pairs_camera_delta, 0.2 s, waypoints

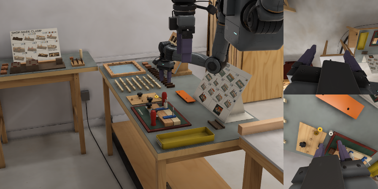R 147 -92 2231, 2 93 37, 79 21 -58, 45. L 131 -126 1109, 2 93 36, -4 -36 93, 94. Base. Camera 883, -2 -93 -36

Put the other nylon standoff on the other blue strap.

R: position x=+1 y=+20 z=+8 rotation rx=-0.2 ry=-8.4 rz=-3.3 | L: position x=+0 y=+0 z=+0 | base forward=+0 left=+0 turn_left=+0.0
